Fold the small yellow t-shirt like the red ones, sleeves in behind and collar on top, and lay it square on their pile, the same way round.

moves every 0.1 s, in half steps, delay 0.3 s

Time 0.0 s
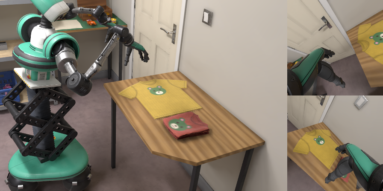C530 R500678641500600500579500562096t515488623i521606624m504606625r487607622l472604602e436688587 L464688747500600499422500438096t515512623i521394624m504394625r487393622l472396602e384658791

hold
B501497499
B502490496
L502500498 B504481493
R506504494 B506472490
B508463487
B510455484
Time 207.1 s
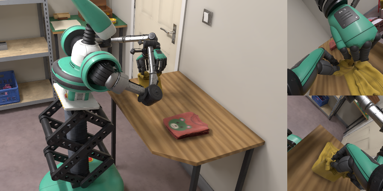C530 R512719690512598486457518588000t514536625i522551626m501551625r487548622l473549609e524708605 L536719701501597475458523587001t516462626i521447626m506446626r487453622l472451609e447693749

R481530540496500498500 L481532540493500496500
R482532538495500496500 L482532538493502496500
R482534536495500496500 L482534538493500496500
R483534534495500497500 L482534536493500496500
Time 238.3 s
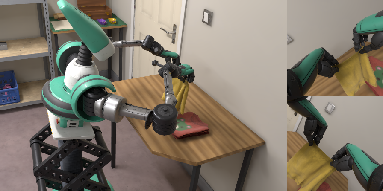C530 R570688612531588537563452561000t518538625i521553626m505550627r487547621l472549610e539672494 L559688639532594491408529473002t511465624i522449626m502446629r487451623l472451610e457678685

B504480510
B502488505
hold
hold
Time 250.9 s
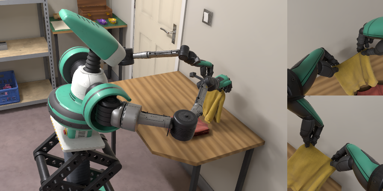C530 R616698608535584542565446553000t518538625i521553626m505550627r487547621l472549610e551679496 L604698635531595491411525461002t510464624i522449626m502446629r487451623l472451610e488679653

R460512481502500496500e492510466 L458512480502500496500e471508529
R444508472502500496500e489514454 L443508472502500496500
R435506468503500497500e486514451 L435506468502500496500
R433508468503500497500 L433506468502500496500
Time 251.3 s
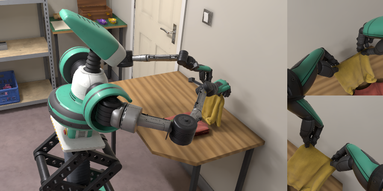C530 R614703606537583543564444552000t518538625i521553626m505550627r487547621l472549610e550682492 L601703633532594492412527461002t510464624i522449626m502446629r487451623l472451610e484682657

R437510469502500494500 L437508469502500494500
R443514472503500493500 L443514472502502494500
R451516477502500494500 L449516476502502496500
R462516482502500496500 L460514481502500496500
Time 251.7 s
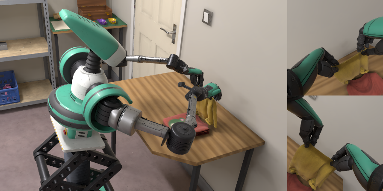C530 R600705600540580544563441551000t518538625i521553626m505550627r487547621l472549610e546685481 L587705626536593494413531461002t510464624i522449626m502446629r487451623l472451610e475686664

R479510489 L479508489
hold
L500500500
hold
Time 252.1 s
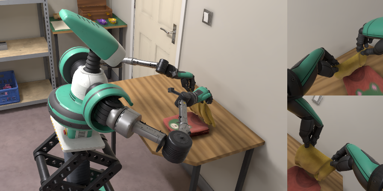C530 R591708595543578546560437549000t518538625i521553627m505550627r487547621l472549610e543688476 L578708622540592496414535462002t510464624i522449626m502446629r487451623l472451610e471689666

hold
L498498499
R498500499
L497498501
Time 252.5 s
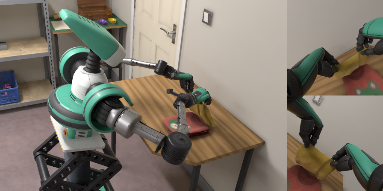C530 R590708595543578546560438550000t518538625i521553627m505550627r487547621l472549610e543688476 L578708621539592496414535462002t510464624i522449626m502446629r487451623l472451610e471689666

hold
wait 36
R489504495501500498500 L487504495e494496504
R479510489 L476510490501500498500
R472516484502500496500 L469516487502500496500
